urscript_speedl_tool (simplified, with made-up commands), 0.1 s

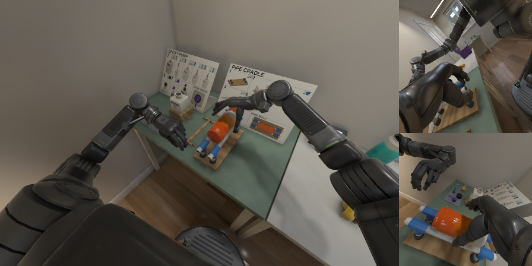R 101 412 435, -35 94 -4, -77 -26 58, 96, tips 15 -9 124, 21 103 125, 4 102 125, -12 103 121, -27 99 105. L -89 452 334, 43 87 -25, -69 50 52, 32, tips 15 -23 124, 24 -71 125, 6 -71 126, -10 -40 66, -21 -39 59. Base. Head 26 46. Camera 592, -1 75 66, 100 2 0

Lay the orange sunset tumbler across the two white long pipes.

right: speedl(in_tool([0.061, -0.076, -0.063, -0.16, -0.64, 0.13]), a=5)
right: rq_move(1)
right: set_thumb([0.000, 0.000, 0.000])
right: set_index([0.000, 0.000, 0.000])
right: set_middle([0.000, 0.000, 0.000])
right: set_ring([0.000, 0.000, 0.000])
right: set_little([0.000, 0.000, 0.000])
left: speedl(in_tool([0.000, 0.000, 0.000, 0.00, 0.00, 0.00]), a=5)
left: rq_move(169)
left: set_thumb([0.000, 0.000, 0.000])
left: set_index([0.000, 0.000, 0.000])
left: set_middle([0.000, 0.000, 0.000])
left: set_ring([0.000, 0.000, 0.000])
left: set_little([0.000, 0.000, 0.000])
set_base([0.000, 0.000, 0.00])
set_head([0.00, 0.00])
